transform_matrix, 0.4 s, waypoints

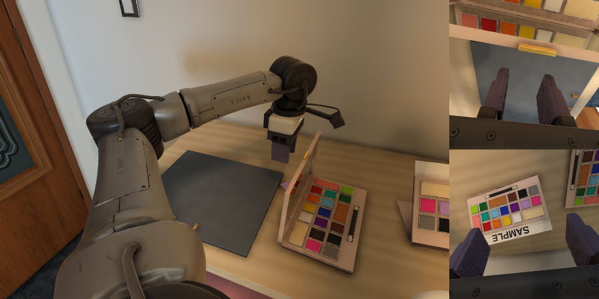R 515 -51 1088, 0 0 -100, 0 100 0, 94. L 552 287 937, 0 0 -100, -100 7 0, 37. Base. Camera 11 182 1290, 76 36 -54, 41 -91 -3
right matrix: -1.000 0.000 0.000 0.515 0.000 1.000 0.000 -0.051 0.000 0.000 -1.000 1.088; gripper: 0.094
left matrix: -0.070 -0.998 -0.002 0.552 -0.998 0.070 0.003 0.287 -0.003 0.002 -1.000 0.937; gripper: 0.037
base: 0.000 0.000 0.000

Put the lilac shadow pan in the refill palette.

left matrix: -0.039 -0.999 -0.013 0.586 -0.921 0.041 -0.387 0.288 0.387 -0.004 -0.922 0.880; gripper: 0.051
